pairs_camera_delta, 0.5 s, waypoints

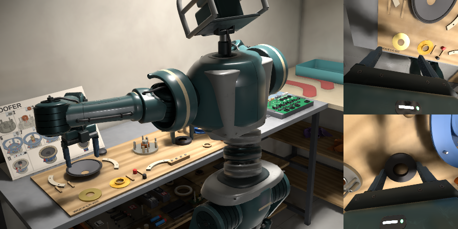R 49 110 1817, 5 93 35, 91 -19 36, 79. L -308 152 1391, 5 93 36, 77 -27 57, 96. Base. Camera 776, -6 -93 -36

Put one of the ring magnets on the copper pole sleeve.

R: position x=-12 y=-24 z=-14 rotation rx=-0.1 ry=-0.9 rz=-0.5 grip=-10 | L: position x=+0 y=+0 z=+0 | base forward=+0 left=+0 turn_left=+0.0
